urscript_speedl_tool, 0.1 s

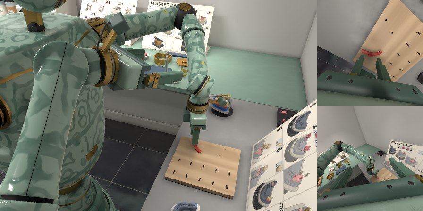R -3 246 500, 70 29 65, 66 7 -75, 110. L 126 610 677, 0 100 -1, 0 -1 -100, 36. Base. Camera 1533, 0 58 82, 100 0 0

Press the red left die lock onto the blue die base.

speedl(in_tool([0.000, 0.000, 0.000, 0.00, 0.00, 0.00]), a=5) # right
rq_move(0) # right
speedl(in_tool([0.000, 0.001, 0.083, 0.00, 0.04, -0.01]), a=5) # left
rq_move(186) # left
set_base([0.000, 0.000, 0.00])
